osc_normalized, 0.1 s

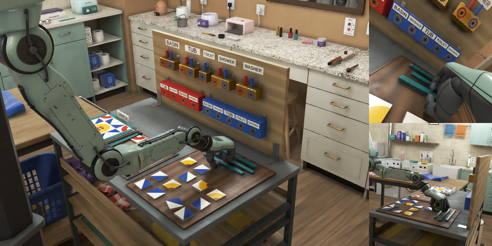R 708 -221 10, 21 -8 -98, 87 -44 22, 2, tips 22 41 129, 25 71 131, 8 52 81, -13 49 73. Base. Camera -563 -786 893, 78 44 -45, 48 -88 -4

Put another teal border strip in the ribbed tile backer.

[0.001, 0.006, 0.039, 0.000, 0.000, 0.000, 1.00, 0.000, 0.000, 0.000, 0.000, 0.000, 0.000, 0.000, 0.000, -0.009, 0.000, 0.004, -0.009, 0.000, 0.000, 0.000]
